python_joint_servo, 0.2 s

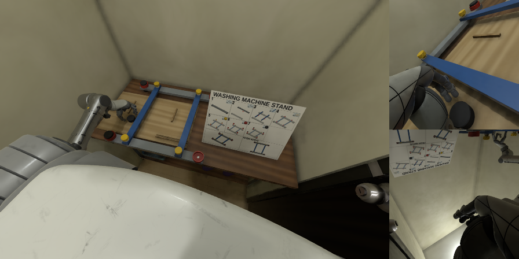R joints -58 13 -18 94 -10 101 -120, 80 -290 192, 44 -35 82, 51 85 9, 104, tips 9 -10 133, 25 112 135, 7 113 135, -11 113 131. L joints -11 40 19 100 60 -67 -30, 440 592 44, 0 0 -100, -96 29 0, 58, tips 13 -14 134, 26 -88 136, 7 -88 135, -11 -43 71. Torso joints 855. Base. Camera 114 28 719, 49 20 -85, 38 -93 0
right.servo_j([-1.019, 0.220, -0.323, 1.633, -0.178, 1.758, -2.098])
right.gripper.move(0.104)
right.move_thumb(0.009, -0.010, 0.133)
right.move_index(0.025, 0.112, 0.135)
right.move_middle(0.007, 0.113, 0.135)
right.move_ring(-0.011, 0.113, 0.131)
left.servo_j([-0.185, 0.699, 0.330, 1.739, 1.046, -1.172, -0.528])
left.gripper.move(0.058)
left.move_thumb(0.013, -0.014, 0.134)
left.move_index(0.026, -0.088, 0.136)
left.move_middle(0.007, -0.088, 0.135)
left.move_ring(-0.011, -0.043, 0.071)
torso.move(0.855)
base.move(0.000, 0.000, 0.000)

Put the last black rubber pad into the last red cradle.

left.servo_j([-0.184, 0.688, 0.320, 1.719, 1.039, -1.152, -0.545])
left.move_thumb(0.012, -0.014, 0.134)
left.move_index(0.025, -0.088, 0.135)
left.move_middle(0.006, -0.087, 0.135)
